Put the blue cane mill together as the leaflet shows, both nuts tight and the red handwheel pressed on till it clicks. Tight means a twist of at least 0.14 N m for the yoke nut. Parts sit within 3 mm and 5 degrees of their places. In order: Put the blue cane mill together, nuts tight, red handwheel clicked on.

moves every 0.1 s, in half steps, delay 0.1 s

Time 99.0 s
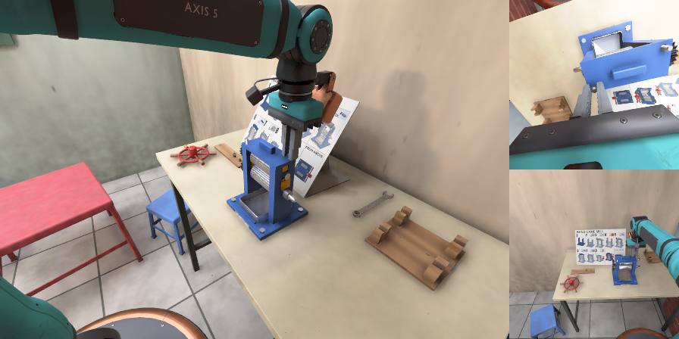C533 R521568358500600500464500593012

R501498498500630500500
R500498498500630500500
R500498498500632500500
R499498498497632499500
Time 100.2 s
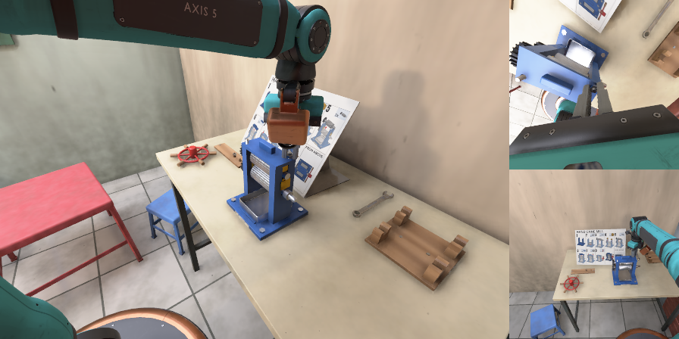C533 R521568358500600500593500463012

hold
hold
hold
R497498499500494500500
R497498499500470500500
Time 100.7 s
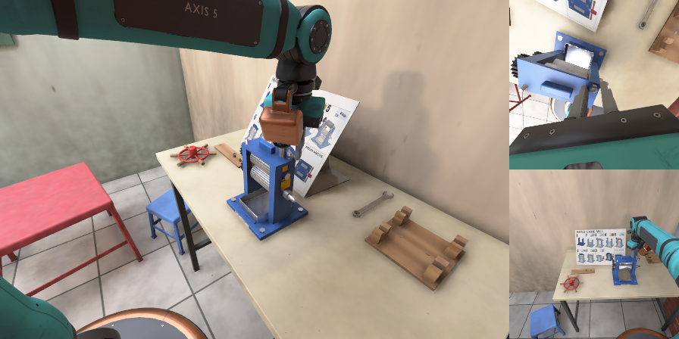C533 R521568358500600500592500461023

R497498499500442500500
R497496499500408500500
R498496499500386500500
R498498498500372500500
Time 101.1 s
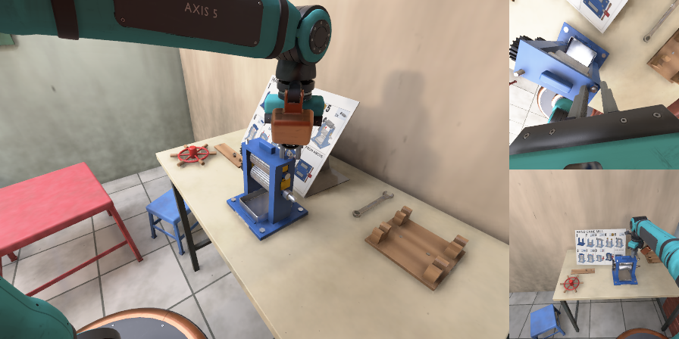C533 R521568358500600500600500500023

R498498498500370500500
R498498499500370500500
R500498500500370500500
R498498499501368498500
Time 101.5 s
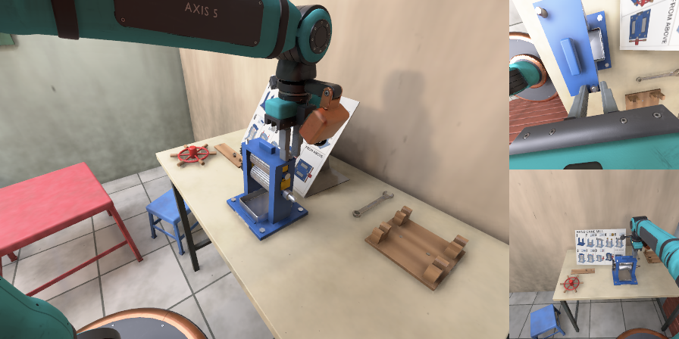C533 R521568358500600500561500579023

R499498498502368499500
R497498499502368499500
R498498499500370500500
R498498500500370500500
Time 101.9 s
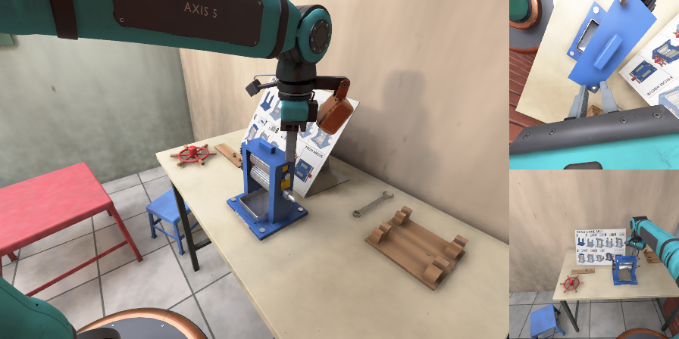C533 R521568358500600500493500600023

R498496498500370500500
R498498499500370500500
R498498499500370500500
R499498499500370500500
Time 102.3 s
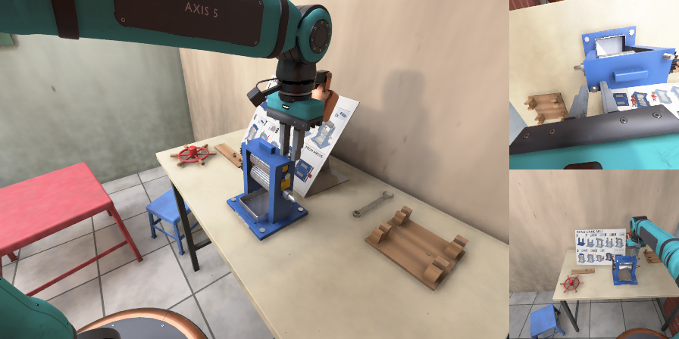C533 R521568358500600500416500555023

R499498498500368500500
R499498498500368500500
R498498498500368500500
R498498500500370502500
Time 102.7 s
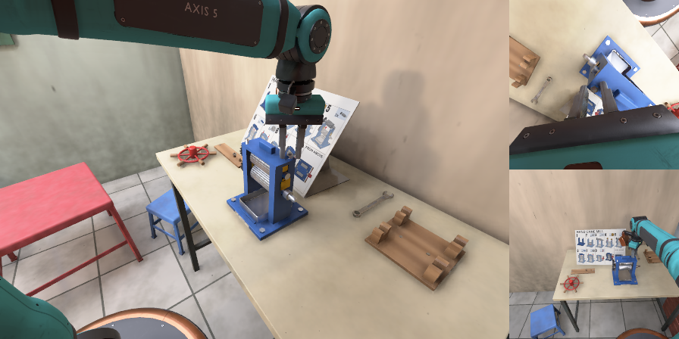C533 R521568358500600500401500485023

R498498499499370502500
R498498499500370500500
R498498499500370500500
R499496498500372500500
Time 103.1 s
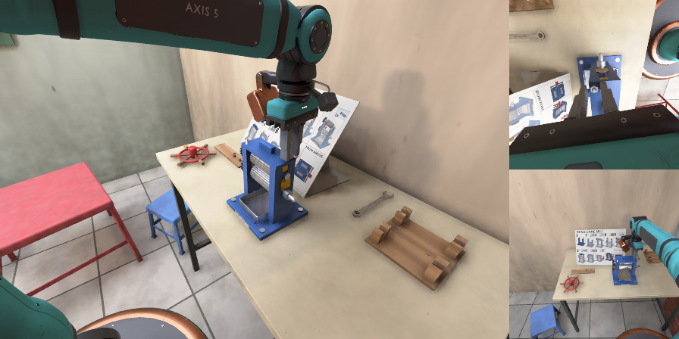C533 R521568358500600500444500417023

R499498498500388500500
R499498498500412500500
R498498498500446500500
hold
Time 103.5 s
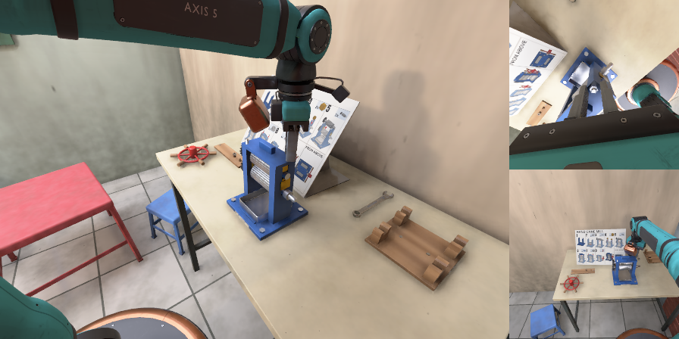C533 R521568358500600500509500400023

hold
hold
R498498500500502500477
hold
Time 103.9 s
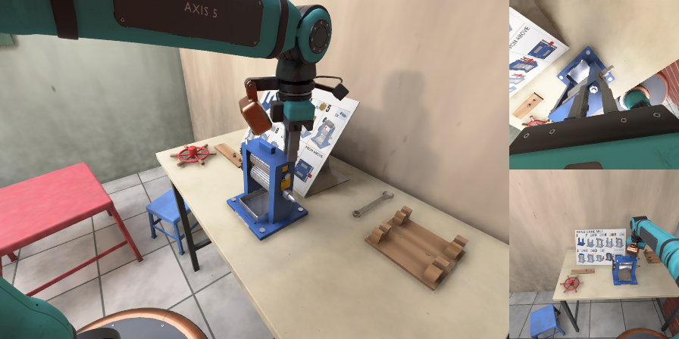C533 R521568358500600500512500401023

R498498500500500500500
R498498498
R498498498500504500500
R498498498500526500500
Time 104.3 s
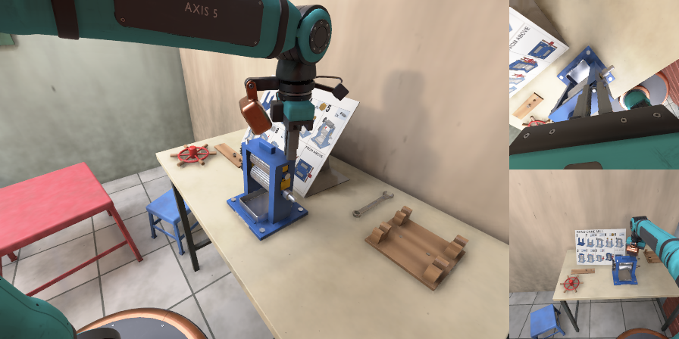C533 R521568358500600500510500401012

R498498498500554500500
R498498498500588500500
R498498498500612500500
R498498498500626500500
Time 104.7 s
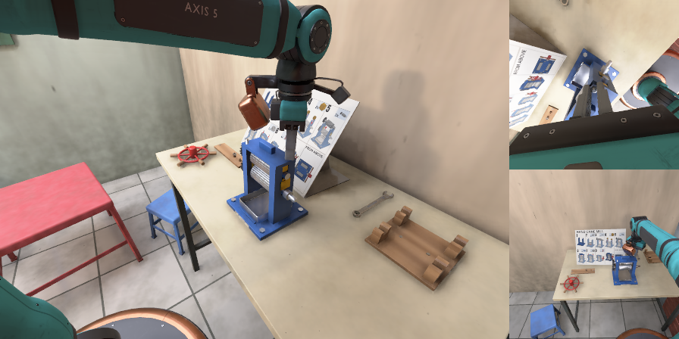C533 R521568358500600500465500406012

R499498498500630500500
R499498498500632500500
R499498499500632500500
R498498499500630500500
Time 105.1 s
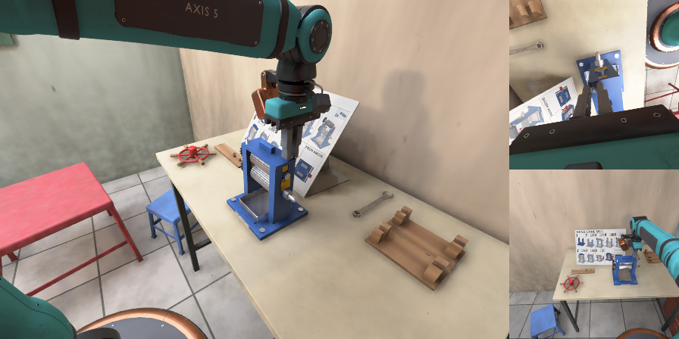C533 R521568358500600500404499472012

R498498499500630500500
R498498498500630498500
R500498498500632498500
R500498498500632498500
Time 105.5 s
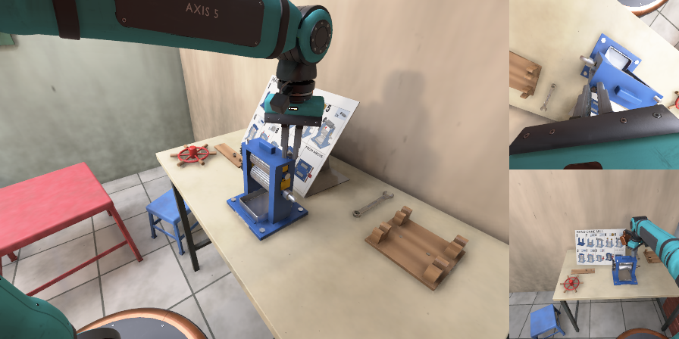C533 R521568358500600500409500542012

R499498498500630500500
R499498498500630500500
R498498499498630499500
R499498497498632499500
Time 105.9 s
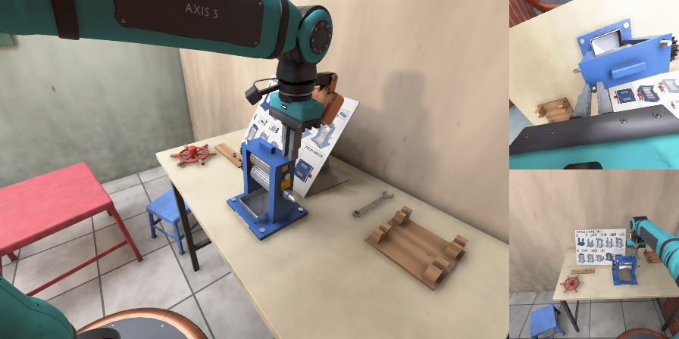C533 R521568358499600500469499595012

R499498497498632499500
R500498498500630500500
R500498498500630498500
R499498498499630498500
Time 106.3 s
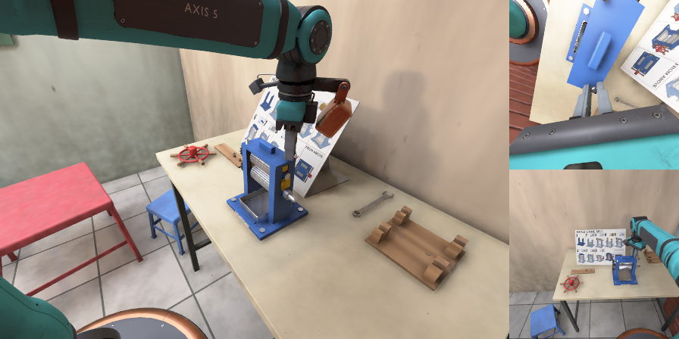C533 R521568358500600501558499582012

R499498498499632498500
R499498498500630500500
R500498497500630500500
R499498497499628502500
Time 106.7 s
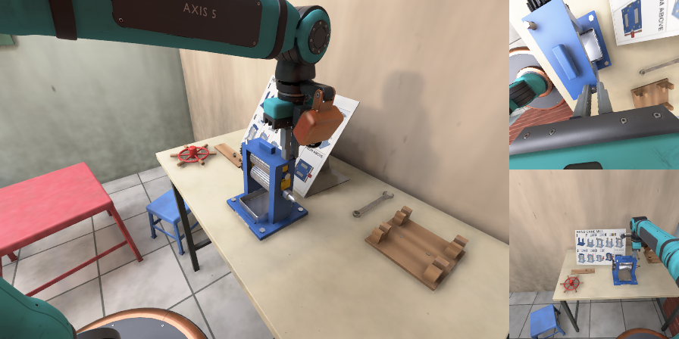C533 R521568358501600500599499513012

R499498498500614502500
R500498498500592500500
R500498498500558500500
R499498498500528500511
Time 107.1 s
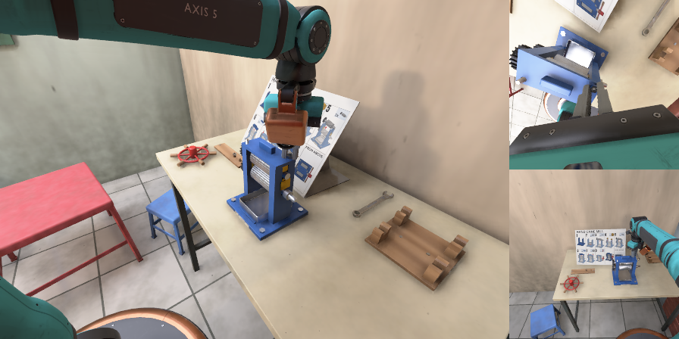C533 R521568358500600500593500463012

hold
hold
hold
hold
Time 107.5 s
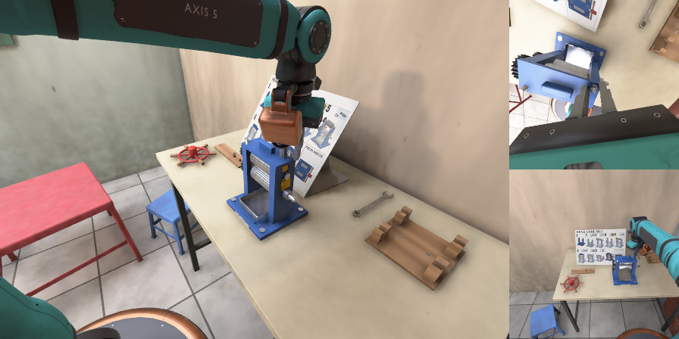C533 R521568358500600500592500460023

hold
R497498499500496500500
R497498499500474500500
R497498499500448500500
R497498499500414500500
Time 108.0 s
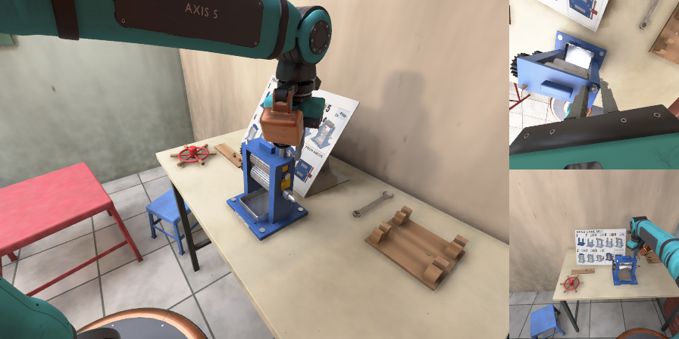C533 R521568358500600500595500468023

R499498498500390500500
R500498498500374500500
R498496500500370500500
R498496499500370500500
